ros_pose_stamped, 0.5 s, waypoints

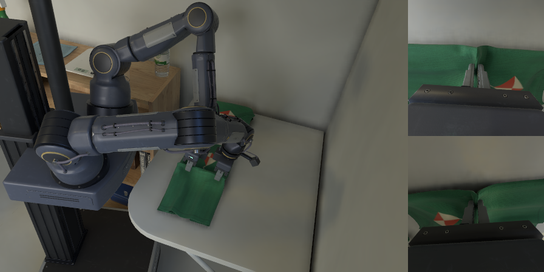R 471 22 800, -20 5 -98, -25 -97 0, 8. L 363 50 801, -20 5 -98, 24 97 0, 7. Base. Camera 424 -813 1684, -2 76 -65, 99 9 8
right_pose: {position: {x: 0.4707, y: 0.0223, z: 0.7999}, orientation: {x: -0.987, y: 0.123, z: 0.102, w: 0.014}}
right_gripper: {position: 0.0076}
left_pose: {position: {x: 0.3633, y: 0.0501, z: 0.8006}, orientation: {x: -0.121, y: -0.987, z: -0.012, w: 0.102}}
left_gripper: {position: 0.0074}
base: {forward: 0.0000, left: 0.0000, turn_left: 0.000}

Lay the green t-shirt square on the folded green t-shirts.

right_pose: {position: {x: 0.4704, y: 0.0228, z: 1.0011}, orientation: {x: -0.987, y: 0.123, z: 0.102, w: 0.014}}
right_gripper: {position: 0.0073}
left_pose: {position: {x: 0.3626, y: 0.0494, z: 1.0015}, orientation: {x: -0.121, y: -0.987, z: -0.012, w: 0.102}}
base: {forward: 0.0001, left: 0.0001, turn_left: 0.000}
